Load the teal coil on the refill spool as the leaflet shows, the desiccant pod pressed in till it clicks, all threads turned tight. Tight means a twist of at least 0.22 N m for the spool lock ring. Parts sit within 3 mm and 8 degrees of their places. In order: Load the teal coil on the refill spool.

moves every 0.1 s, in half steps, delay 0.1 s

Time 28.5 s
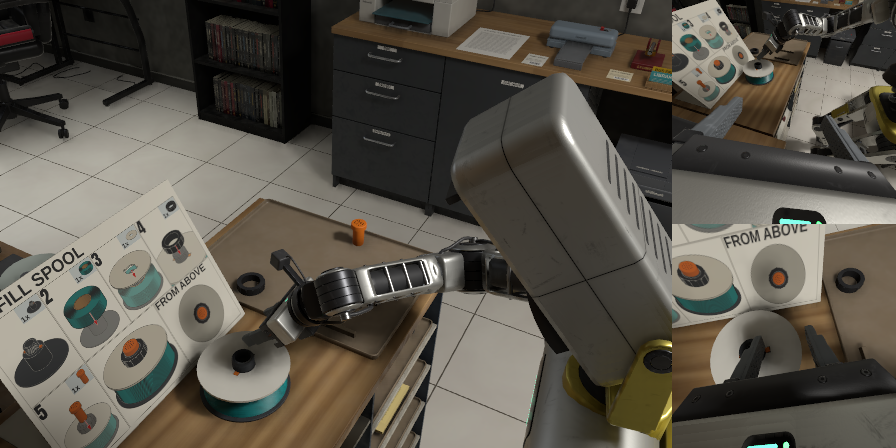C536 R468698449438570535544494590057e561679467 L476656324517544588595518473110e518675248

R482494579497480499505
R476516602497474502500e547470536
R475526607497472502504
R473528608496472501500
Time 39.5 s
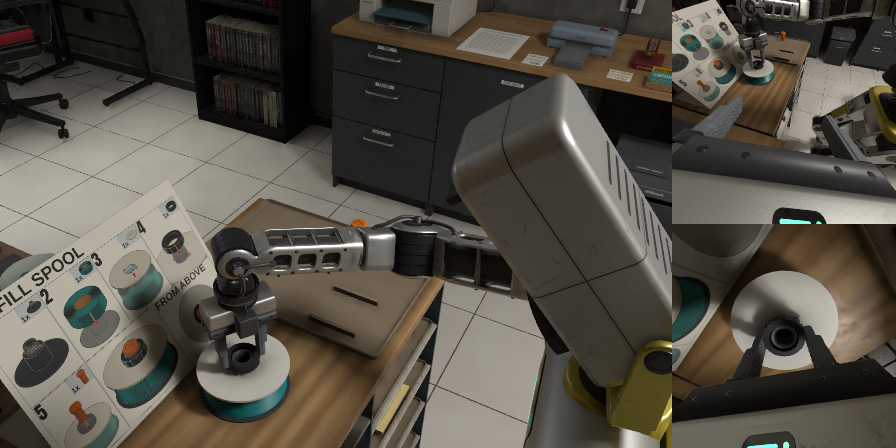C536 R463705435500600500592500540053e533660453 L476655324517544588595518473110e518675248

R500504500499606498500
R500504500499606498500
R500504500500604500500
R500504500500582500500
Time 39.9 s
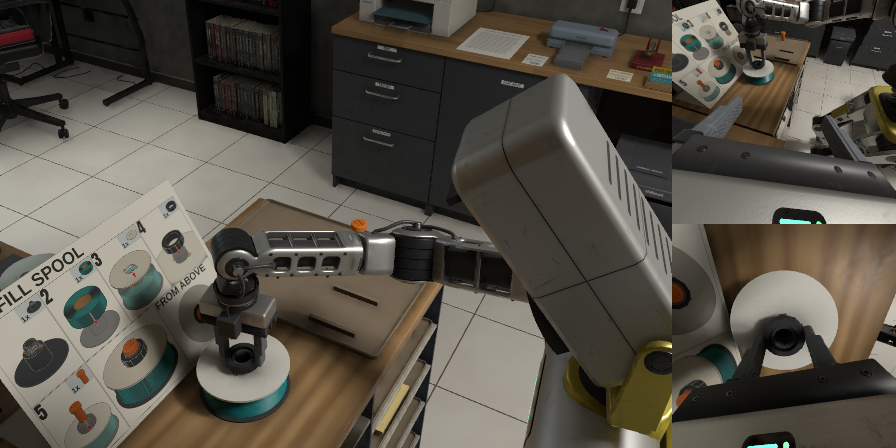C536 R463705435500600500593500462053e533662452 L476655323517544588595518473110e518675248

R500504500499550498500e501514490
R500504500499524498500
hold
hold
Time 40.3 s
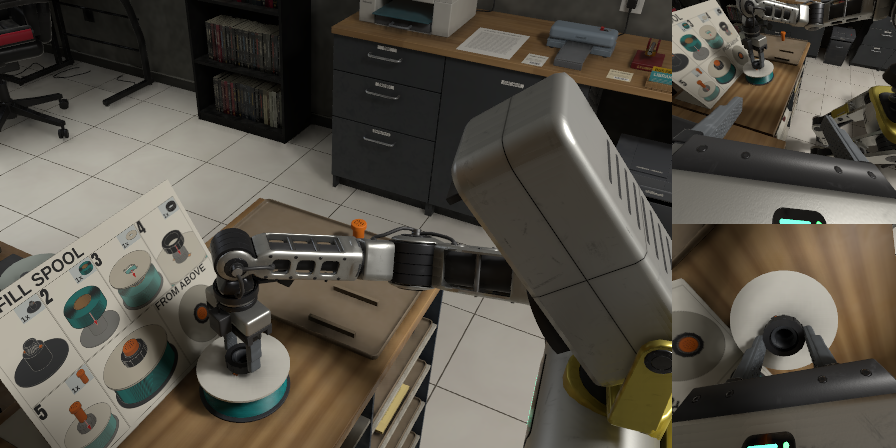C536 R463705435500600500569500428053e532664451 L476655323517544588595518473110e518675248

R500504500500498500513
R500504500500492500500
R500504500499464498500
R502500499499430498500
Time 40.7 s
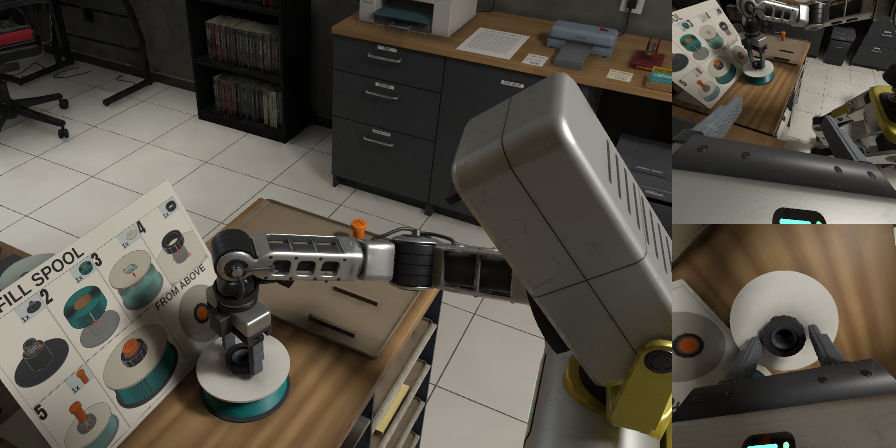C536 R463705435500600501570501429066e532664451 L476656324517544588595518473110e518675248

R502498499500408500500
R500498500500398500500
R499500503500396500500
R500500500500394500500
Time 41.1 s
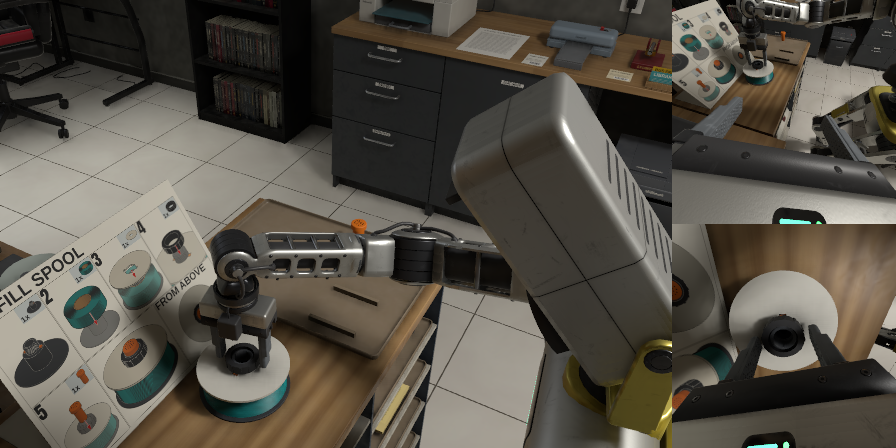C536 R464705435500600500599500484066e532662452 L476655324517544588595518473110e518675248

R500500500500394500500
R500500500500394500500
R500500500500394500500
R500498500500394500500
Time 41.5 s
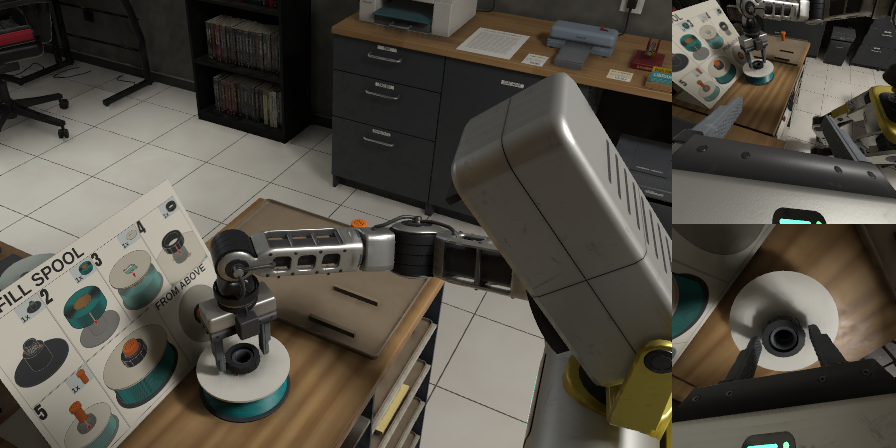C536 R464705435500600500580500560066e533659453 L476655324517544588595518473110e518675248

R500500500499396498500
R500500500500396500500
R500500500500394500500
R500500500500394500500
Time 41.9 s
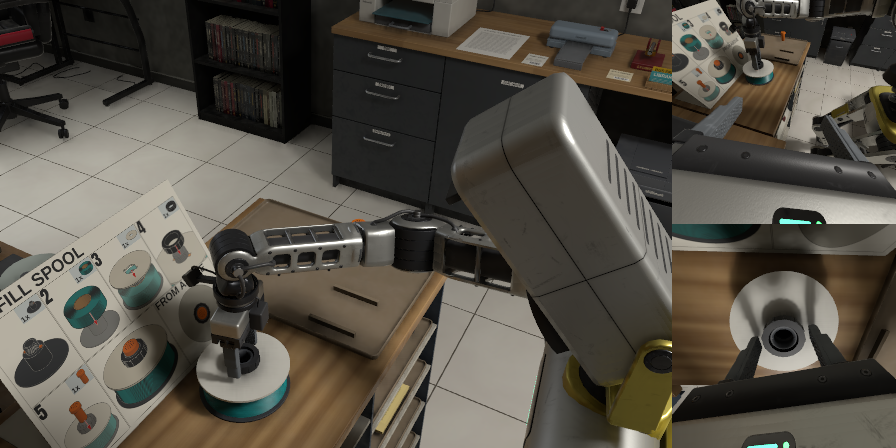C536 R463705435500600500513500599066e533657454 L476656324517544588595518473110e518675248

R500500500500394500500
R500500500500394500500
R500498500499394498500
R500500500499394498500
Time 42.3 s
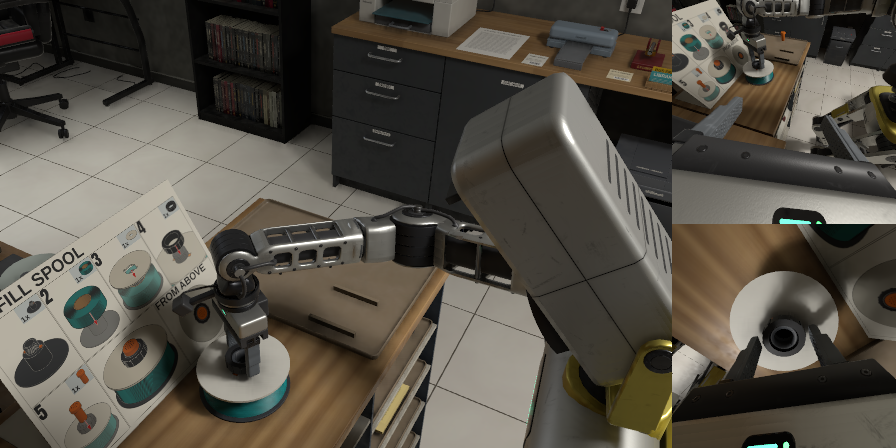C536 R464705435500600500437500578066e533655455 L476656324517544588595518473110e518675248

R500500500500394500500
R500500500500394500500
R500498500500394500500
R500500500500396500500e500502500
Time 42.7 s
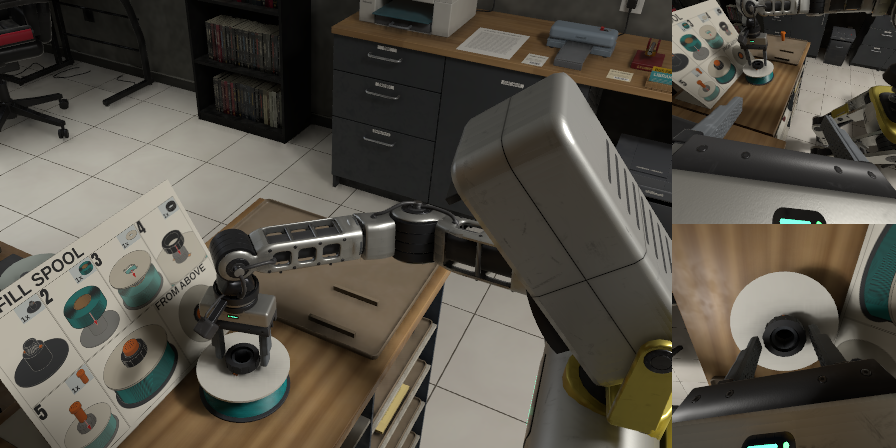C536 R464705435500600500400500509066e533653455 L476655324517544588595518473110e518675248

R500500500500396500500
R500502500499394498500
R500500500500394500500
R500500500500400500500
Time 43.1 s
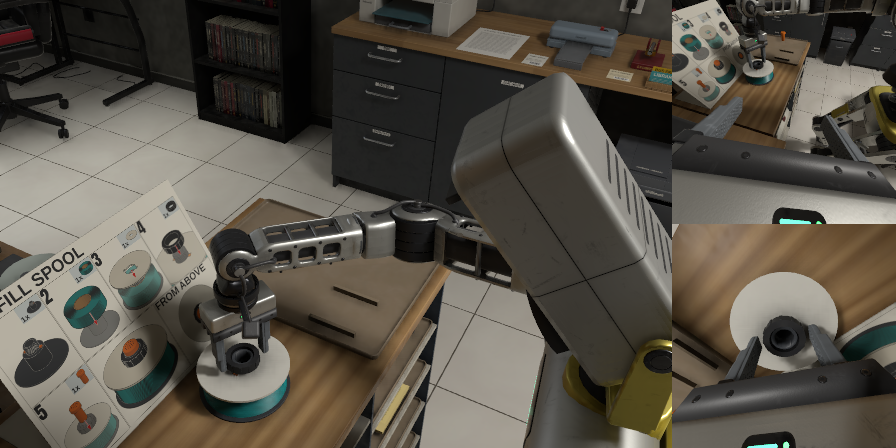C536 R464705435500600500424500435066e533652455 L476656324517544588595518473110e518675248

R501498502500428500500
R500500500500458500460
R500500500500482500460
R500500500500504500460
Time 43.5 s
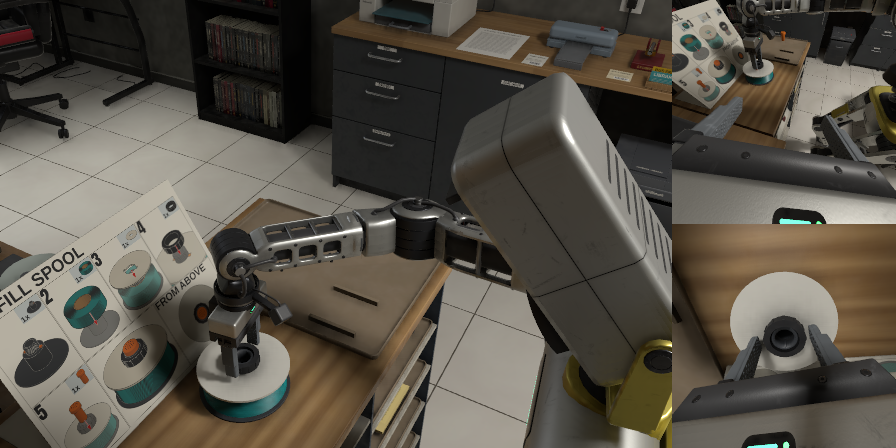C536 R464705435500600500470500405055e533651456 L476656324517544588595518473110e518675248

R500500500500540500490
R500500500500572500490
R500500500500594500490
R500500500500606500500
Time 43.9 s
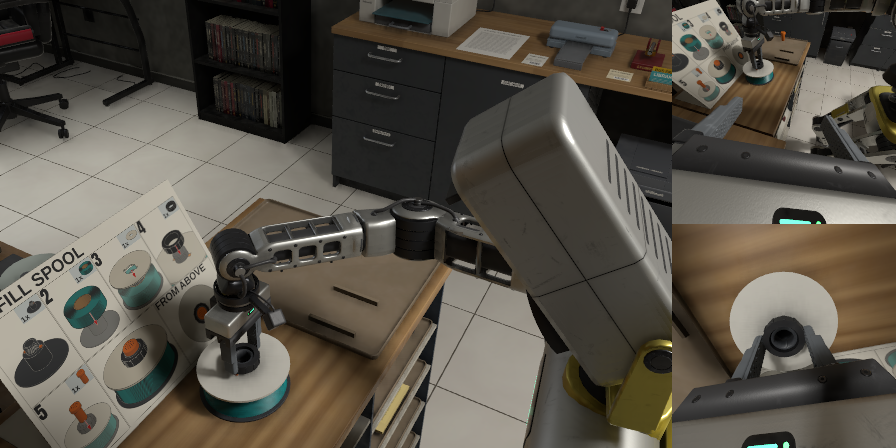C536 R464705435500600500446500416053e533652456 L476656324517544588595518473110e518675248

R500500500500610500500
R500500500500610500500
R500500500500610500500
R500500500500610500500
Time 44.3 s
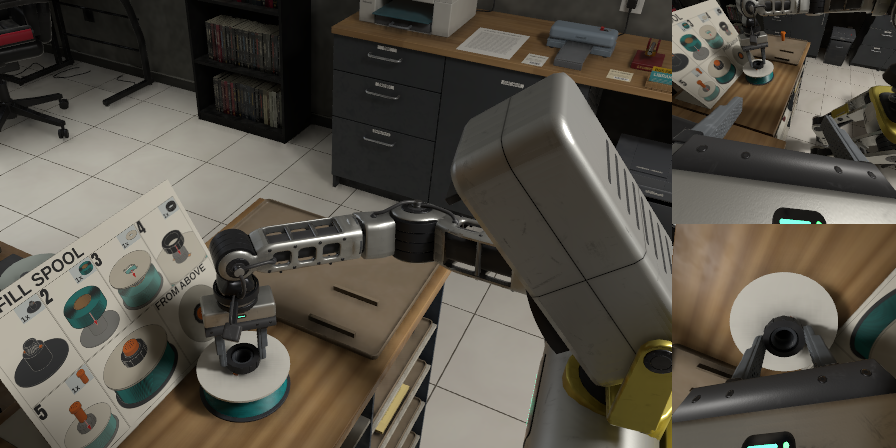C536 R463705435500600500402500481053e533653455 L476656324517544588595518473110e518675248

R501500502500610500500
R501500502500608500500
R500500500500610500500e499514496
R500500500500610500500
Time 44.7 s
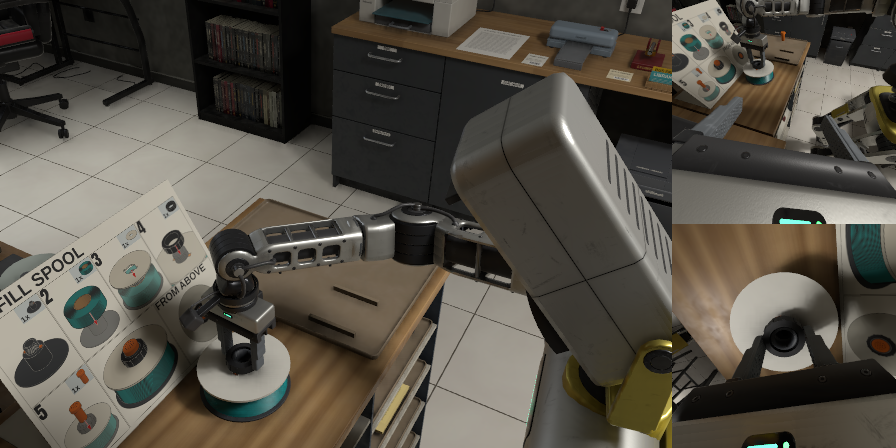C536 R463705435500600500420500560053e533654455 L476656324517544588595518473110e518675248

R500500500500610500500
R502500499500610500500
R502500499500610500500
R499500498500610500500
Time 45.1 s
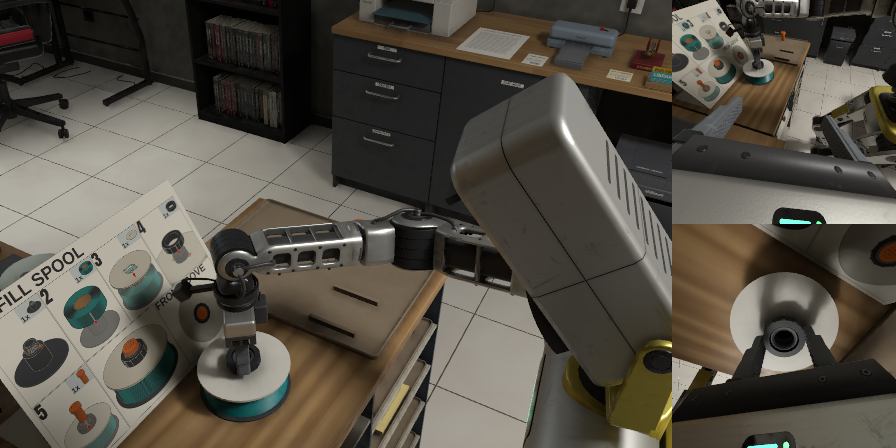C536 R463705435500600500491500600053e533656454 L476656324517544588595518473110e518675248

R499500498500610500500
R499500498500608500500
R500500500500608500500
R500500500500610500500
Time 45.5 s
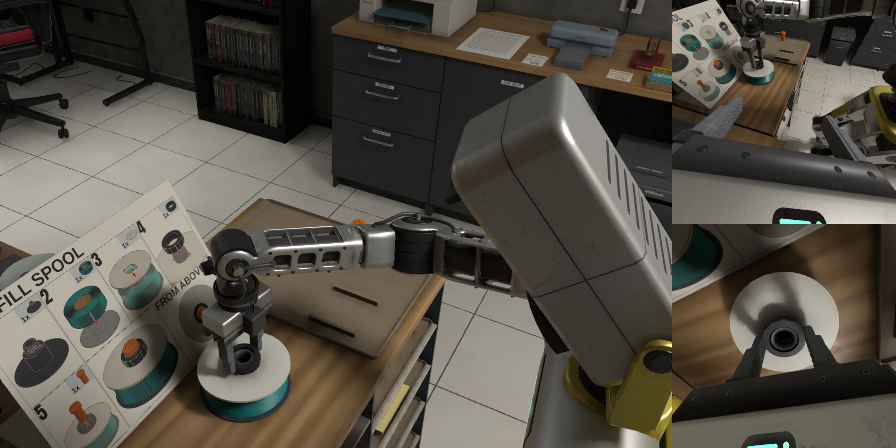C536 R463705435500600500567500574053e533658454 L476656324517544588595518473110e518675248

R500500500500610500500
R500500500500610500500e499518491
R499500498500610500500
R499500498500610500500
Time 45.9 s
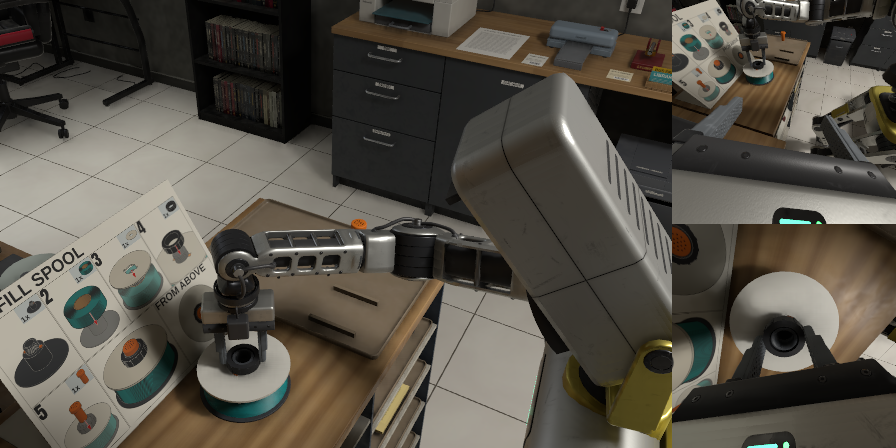C536 R464706435500600500600500501053e533661453 L476655324517544588595518473110e518675248

R500500500500610500500
R500500500500604500500
R500500500500576500500
R500500500500542500500
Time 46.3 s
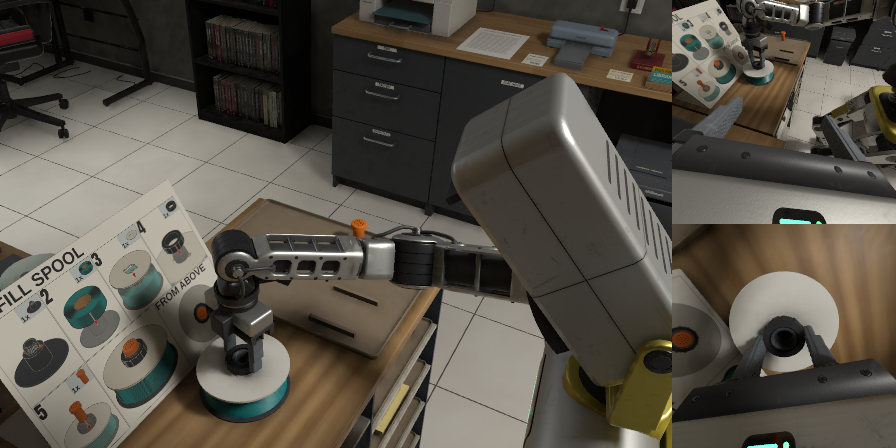C536 R464706435500600500569500428053e533664451 L476656324517544588595518473110e518675248

R500500500500518500500
hold
hold
R500500500500500500512
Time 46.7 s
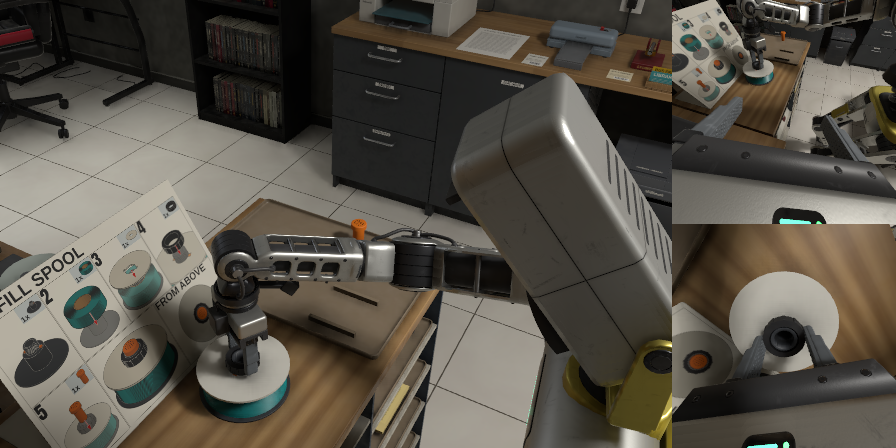C536 R464706435500600500553500415053e533664451 L476656324517544588595518473110e518675248

R500500500500492500500
R500500500500462500500
R500500500500430500500
R500500500500408500500
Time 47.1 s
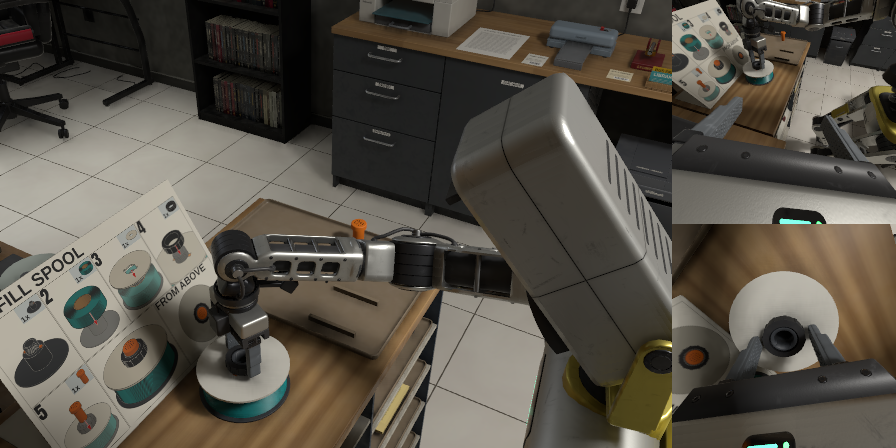C536 R463706435500600500563500423065e533664451 L476656324517544588595518473110e518675248

R501500502500396500500
R501500502500392500500
R500500500500392500500
R499498498500392500500
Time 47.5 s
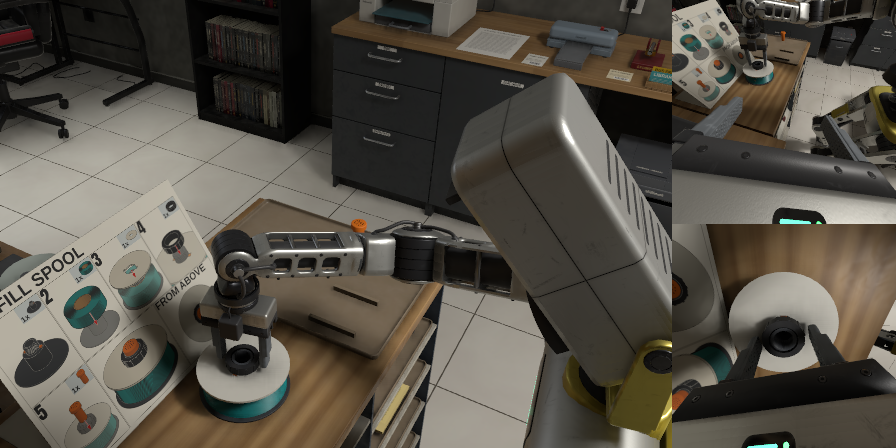C536 R464706435500600500599500487065e533661453 L476656324517544588595518473110e518675248

R500500500500392500500
R500500500500392500500
R498500501500392500500
R500500500500392500500
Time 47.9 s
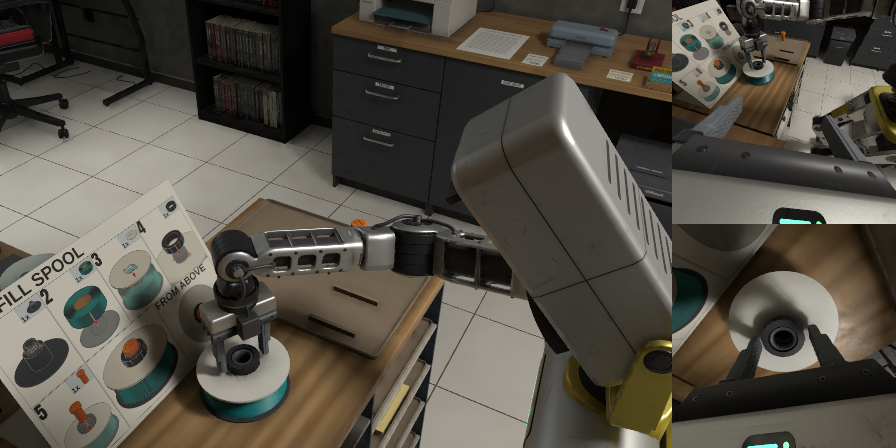C536 R464706435500600500577500564065e533659454 L476656324517544588595518473110e518675248

R500500500500392500500
R500498500500392500500
R500500500500392500500
R500500500498392501500
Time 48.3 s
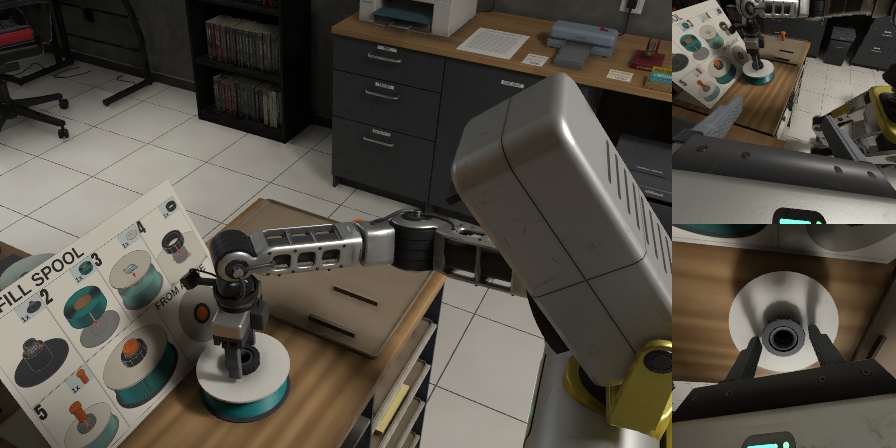C536 R464706435500600500506500600065e533656454 L476656324517544588595518473110e518675248

R500500500500392500500
R500500500500392500500
R500500500500392500500e500500500
R500500500500392500500
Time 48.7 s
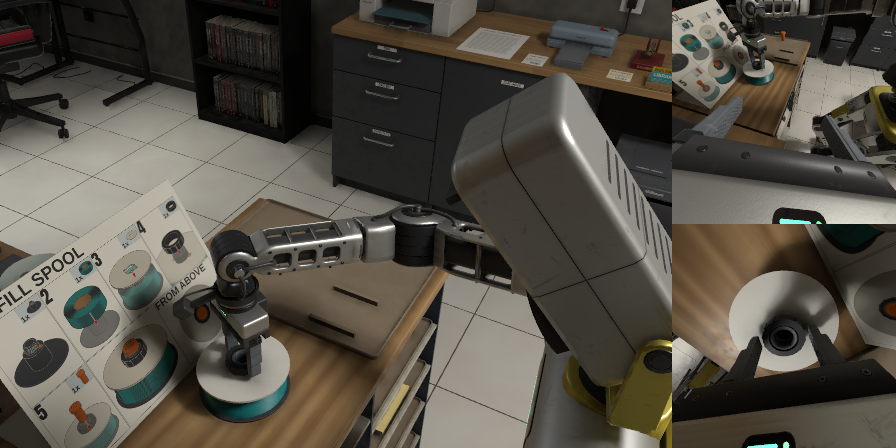C536 R464706435500600500431500573065e533654455 L476656324517544588595518473110e518675248

R500500500500392500500
R500500500500392500500
R500500500500392500500
R500500500500392500500
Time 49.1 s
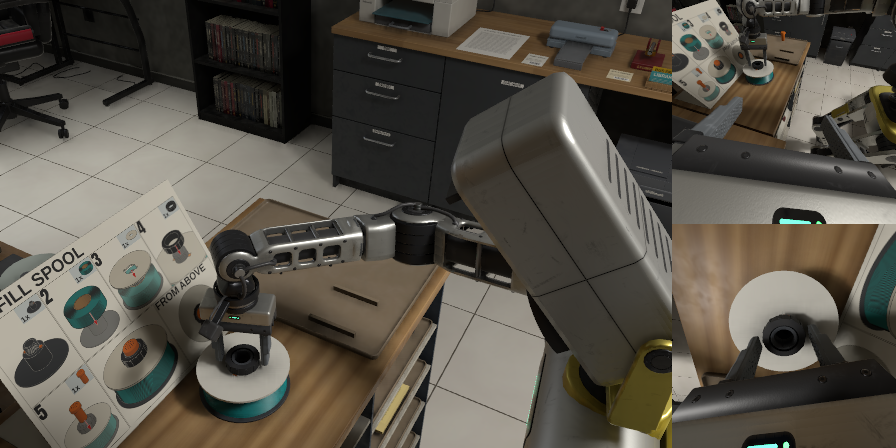C536 R464706435500600500400500499065e533653455 L476656324517544588595518473110e518675248

R500500500500392500500
R500500500499392498500
R500500500500392500500
R500500500500392500500
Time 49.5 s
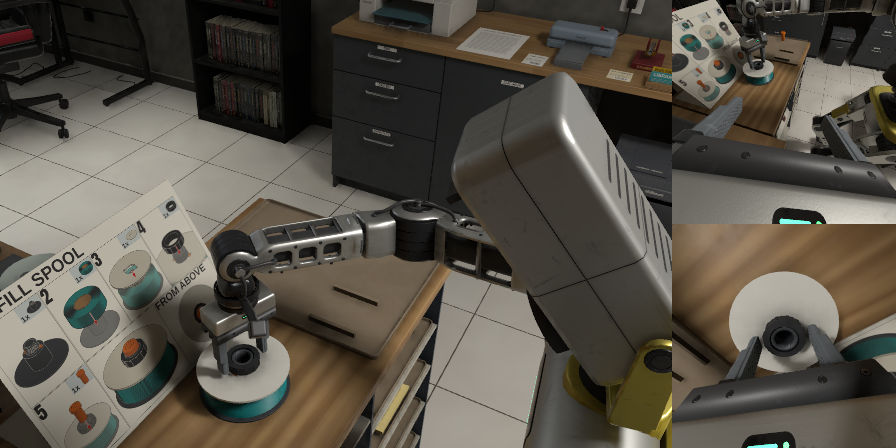C536 R464706435500600500432500426065e533652456 L476656324517544588595518473110e518675248

R501500502500398500500
R500500500500426500500
R500500500502458499460
R500500500500482500460
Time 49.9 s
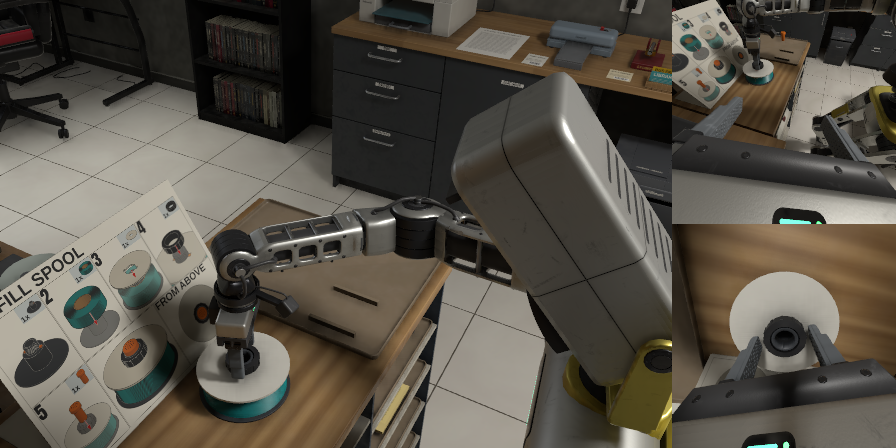C536 R464706435500600500497500400065e533651456 L476656324517544588595518473110e518675248

R500500500500502500460
R500500500500538500490
R500500500500572500490
R500500500500594500490
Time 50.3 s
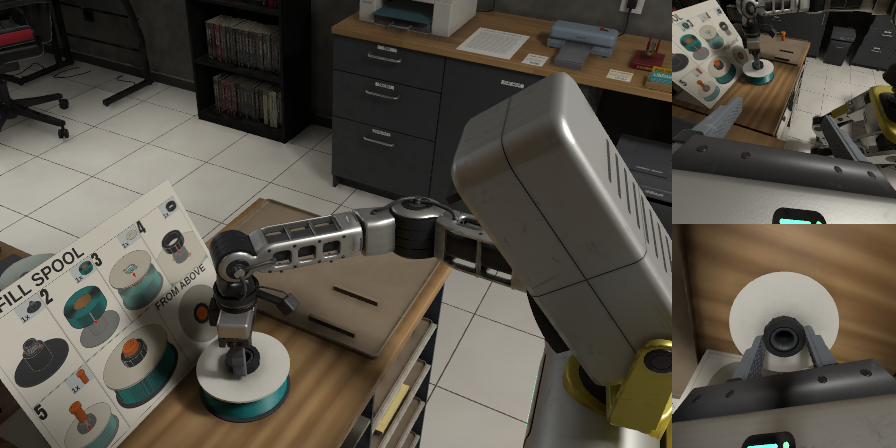C536 R464706435500600500493500400053e532651456 L476656324517544588595518473110e518675248

R500500500500604500500
R500500500500608500500
R498500501500608500500
R501500502500608500500e502514499
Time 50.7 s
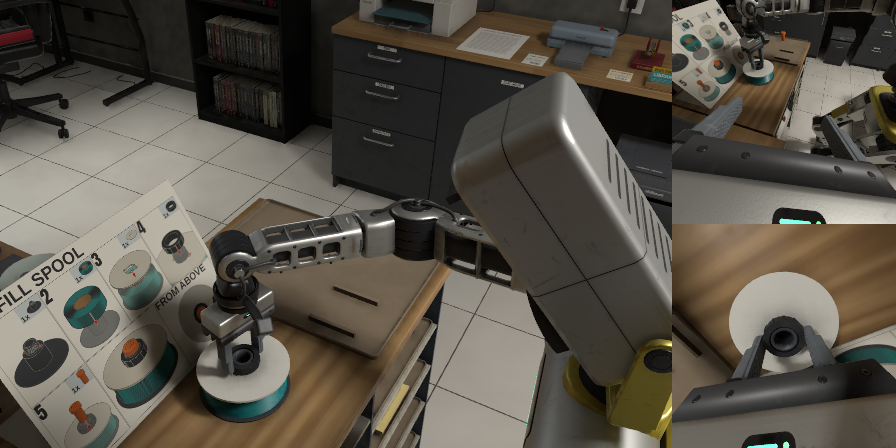C536 R464706435500600500426500432053e532652455 L476656324517544588595518473110e518675248

R501500502500608500500
R500500500500608500500
R500500500500608500500
R500500500500608500500
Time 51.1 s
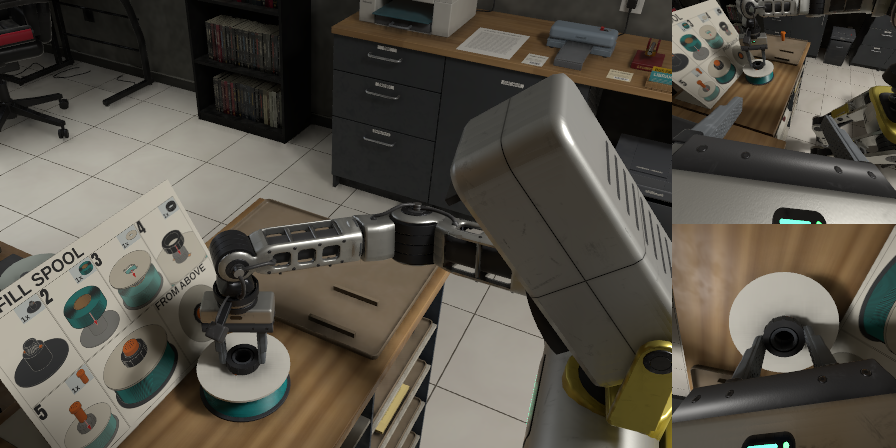C536 R463706435500600500400500507053e533654455 L476655324517544588595518473110e518675248

R500500500500608500500
R500500500500608500500
R502500499500608500500
R502500499500608500500
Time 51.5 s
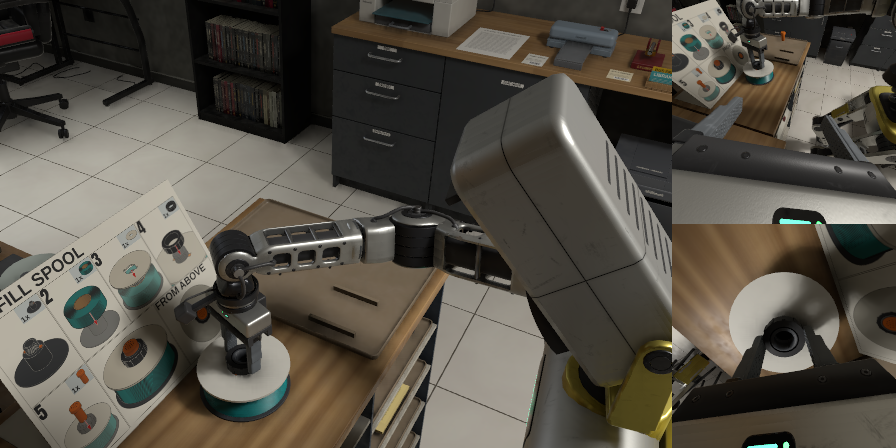C536 R463706435500600500437500578053e533655455 L476656324517544588595518473110e518675248

R502500499500608500500
R500500500500610500500
R500500500500610500500
R500500500500608500500
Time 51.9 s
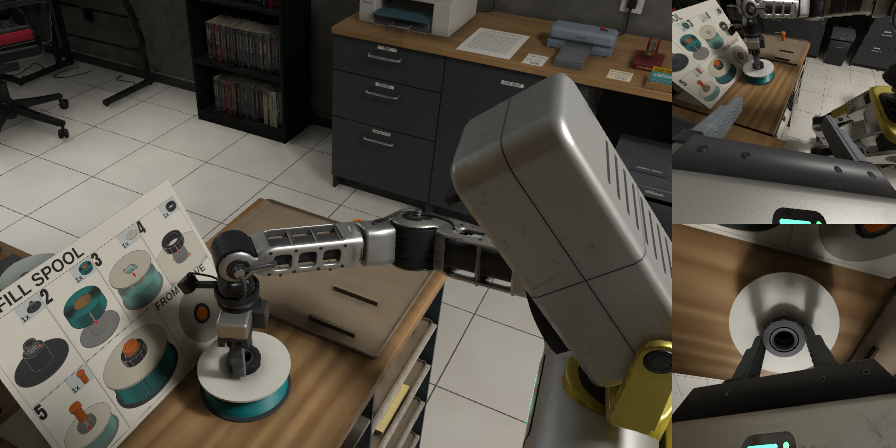C536 R464706435500600500515500599053e533657455 L476656324517544588595518473110e518675248

R499500498500608500500e499518491
R499500498500608500500
R499500498500608500500
R500500500500608500500
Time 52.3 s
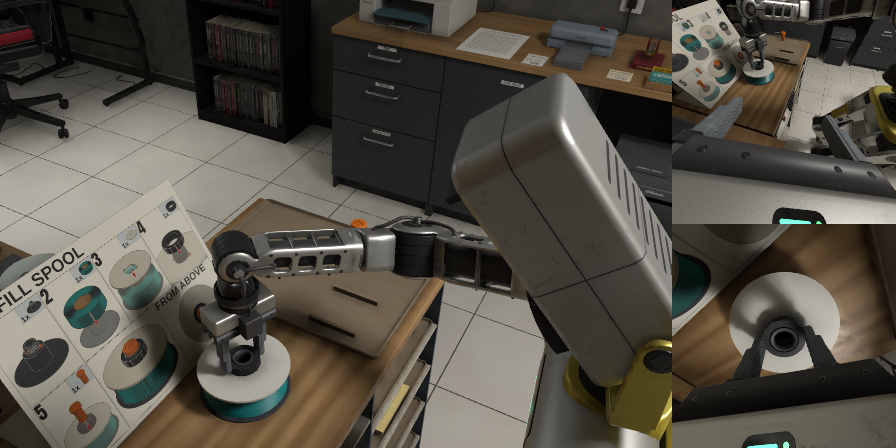C536 R463706435500600500582500557053e533660453 L476655324517544588595518473110e518675248

R500500500500608500500
R500500500500608500500
R500500500500608500500
R500500500500608500500
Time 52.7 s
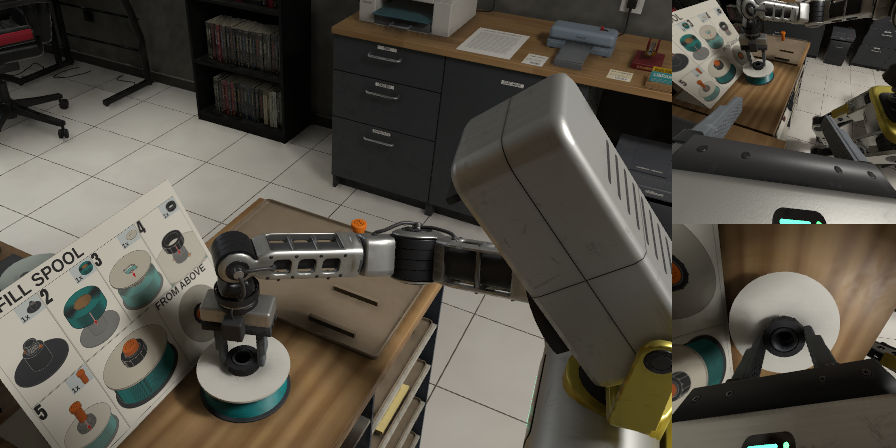C536 R464706435500600500598500479053e533662452 L476656324517544588595518473110e518675248

R500500500500602500500
R500500500500574500500
R500500500500542500500
R500500500500518500500
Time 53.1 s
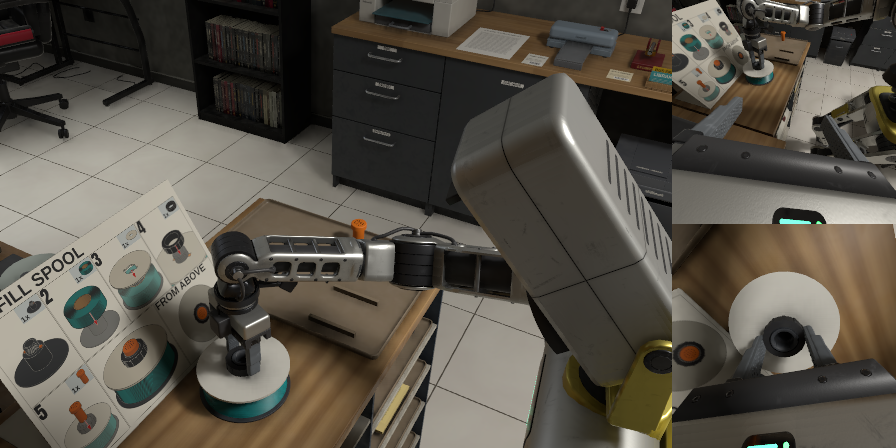C536 R464706435500600500560500420053e533664451 L476656324517544588595518473110e518675248

R500500500500506500500
hold
hold
R500500500500498500512
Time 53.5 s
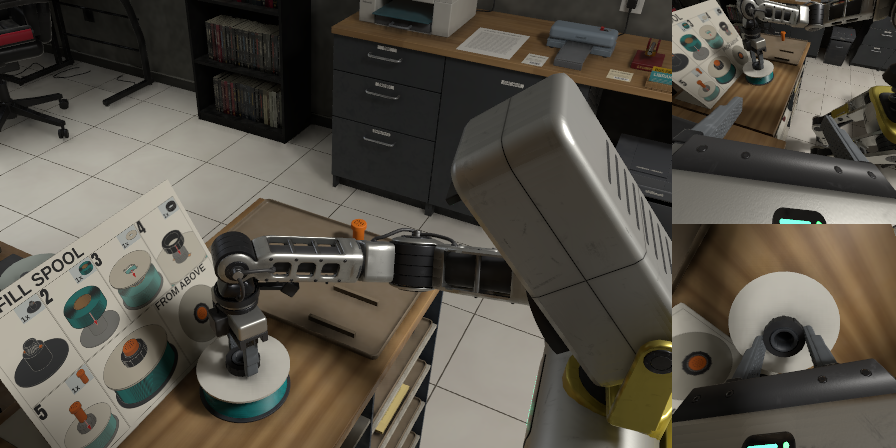C536 R464706435500600500553500415053e533664451 L476656324517544588595518473110e518675248

R500500500500492500500
R500500500500462500500
R500500500500430500500
R498500501500408500500
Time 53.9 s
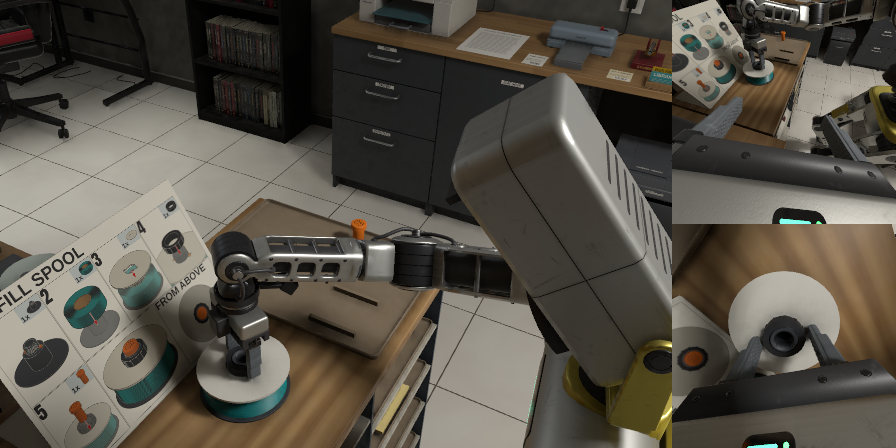C536 R464706435500600500564500423065e533664451 L476656324517544588595518473110e518675248

R498500501500398500500
R500500500500394500500
R502500499500394500500
R500498500500394500500
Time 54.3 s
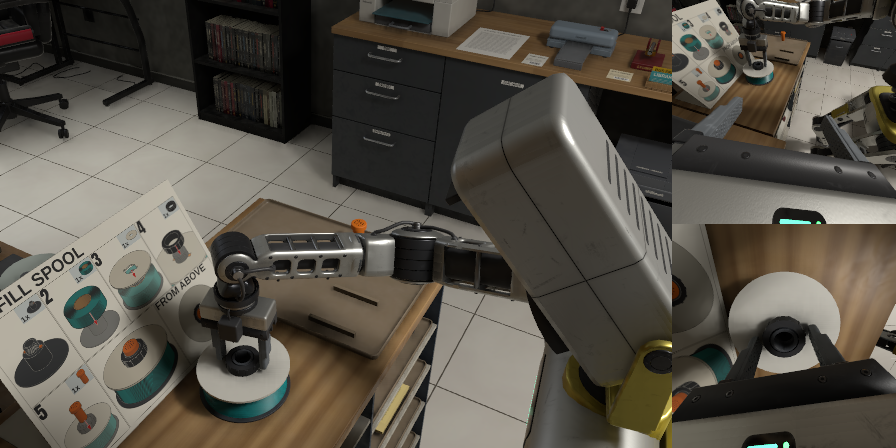C536 R464706435500600500599500486065e533661452 L476656324517544588595518473110e518675248

R500500500500394500500
R500500500500394500500
R498500501500394500500
R500500500500392500500
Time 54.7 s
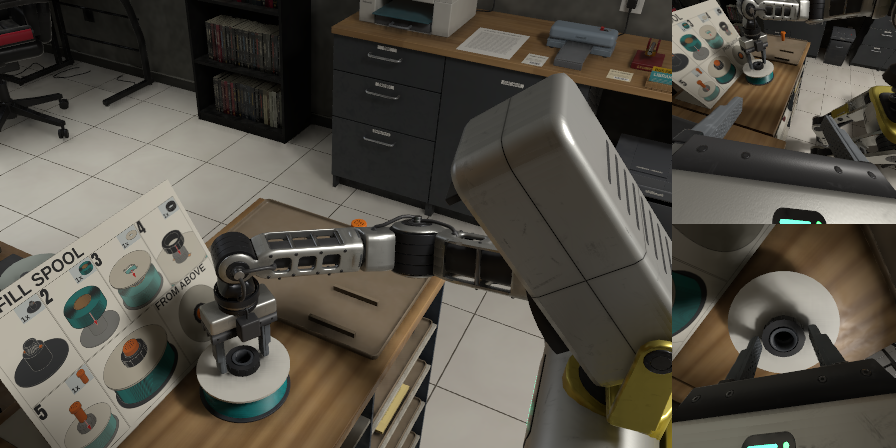C536 R464706435500600500579500562065e533659454 L476656324517544588595518473110e518675248

R500500500500392500500
R500498500500394500500
R500500500500394500500
R500500500500394500500
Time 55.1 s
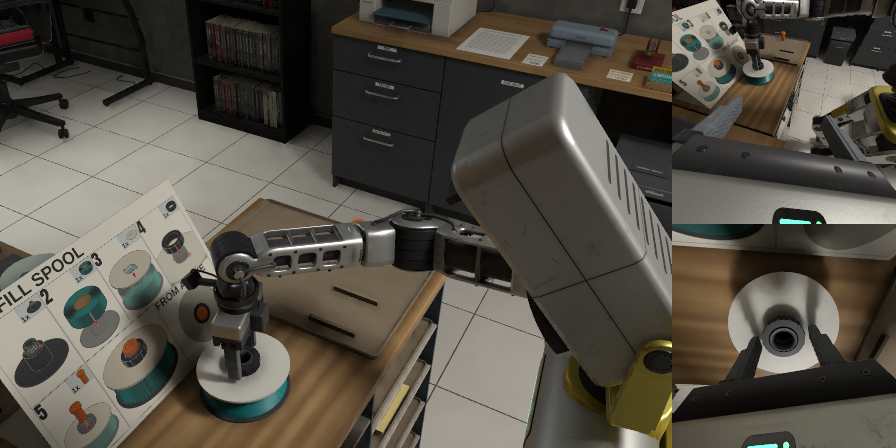C536 R463706435500600500509500600065e533656454 L476656324517544588595518473110e518675248

R500500500500394500500
R500500500500392500500e500500500
R500500500500398500500
R500500500500428500500
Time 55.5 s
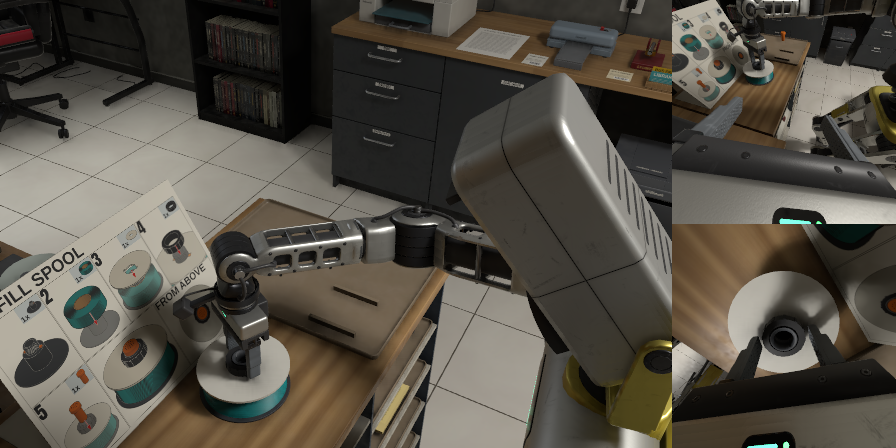C536 R463706435500600500434500575065e533655455 L476655324517544588595518473110e518675248

R500500500500460500460
R500500500500482500460
R500500500500502500490
R500500500500536500490
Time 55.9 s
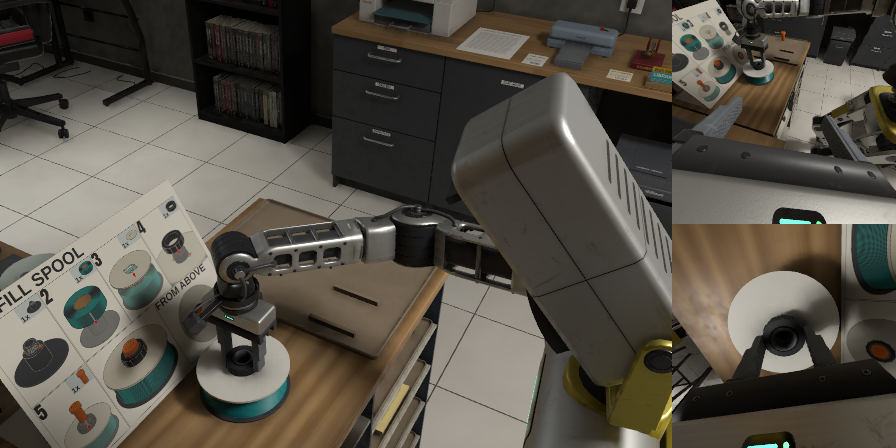C536 R464706435500600500411500546054e533655455 L476656324517544588595518473110e518675248

R500500500500568500490
R500500500500586500500
R500500500500596500500
R500500500500600500500
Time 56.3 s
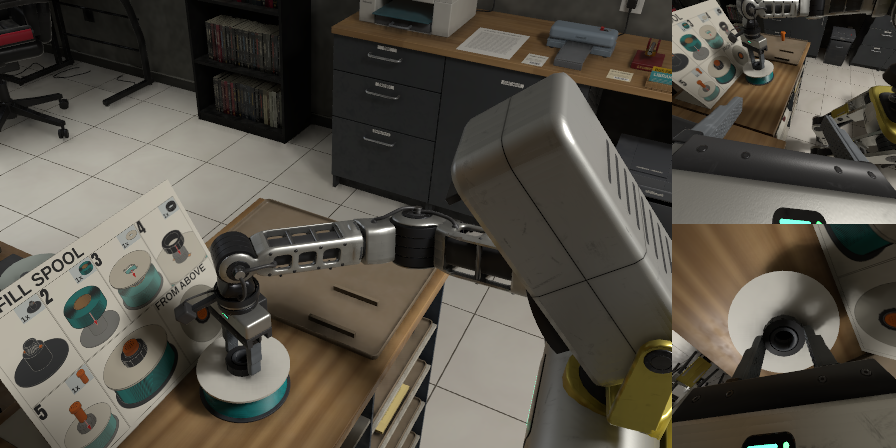C536 R464706435500600500439500579054e533655455 L476656324517544588595518473110e518675248

R500500500500602500500
R500500500500602500500
R500500500500600500500
R498500501500600500500
